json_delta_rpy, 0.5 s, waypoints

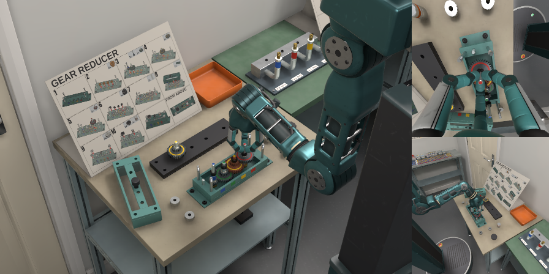R 402 0 91, 0 0 -100, -83 56 0, 4, tips 0 -10 152, 9 5 152, -9 5 153. Base. Camera -499 666 1243, 61 -36 -71, -52 -85 -1

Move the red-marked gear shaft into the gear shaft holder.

{"arm": {"position": {"x": -0.1, "y": 0.0, "z": 14.2}, "grip": 0.00, "thumb": {"thumb_x": 0.0, "thumb_y": 14.3, "thumb_z": -8.6}, "index": {"index_x": -18.0, "index_y": -11.0, "index_z": -12.0}, "middle": {"middle_x": 19.4, "middle_y": -10.7, "middle_z": -13.4}}}
